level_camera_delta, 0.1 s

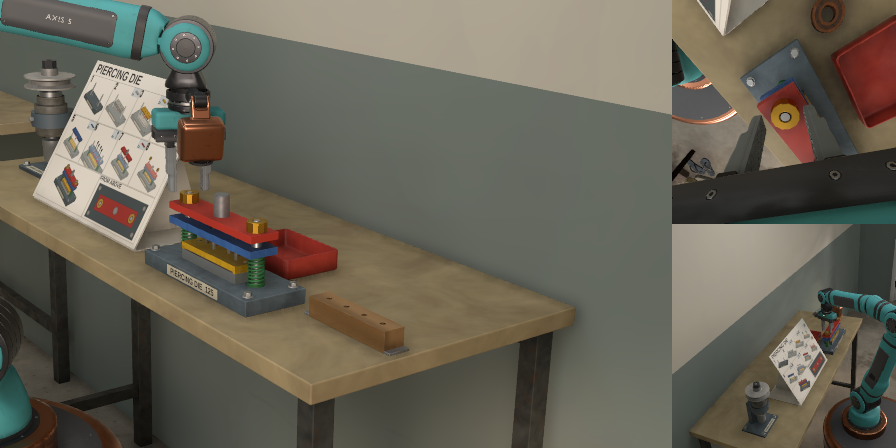R -224 448 1757, 0 100 0, 95 0 32, 41. Base. Camera 590, 1 28 96, 100 -3 0

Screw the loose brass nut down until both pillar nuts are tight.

R500513499500499500500 B500500500
